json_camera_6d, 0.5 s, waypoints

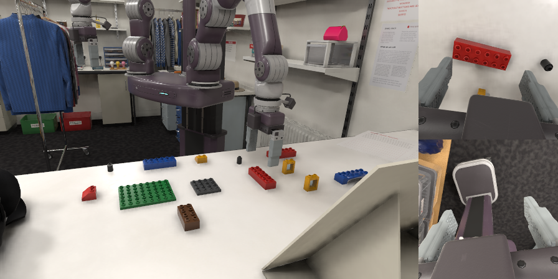R -450 -284 1012, -3 94 34, -77 -24 59, 94. L 141 39 740, -3 94 35, -41 -33 85, 94. Base. Camera 364, 3 -94 -34
{"right": {"position": [-0.450, -0.284, 1.012], "rotation": [-0.637, 0.250, -0.729, -0.770, -0.239, 0.592], "gripper": 0.094}, "left": {"position": [0.141, 0.039, 0.740], "rotation": [-0.913, 0.113, -0.392, -0.407, -0.333, 0.851], "gripper": 0.094}, "base": [0.000, 0.000, 0.000]}

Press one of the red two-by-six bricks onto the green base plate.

{"right": {"position": [-0.451, -0.284, 1.012], "rotation": [-0.637, 0.251, -0.729, -0.770, -0.239, 0.591], "gripper": 0.094}, "left": {"position": [0.152, 0.050, 0.742], "rotation": [-0.932, 0.101, -0.349, -0.363, -0.328, 0.872], "gripper": 0.094}, "base": [0.000, 0.000, 0.000]}
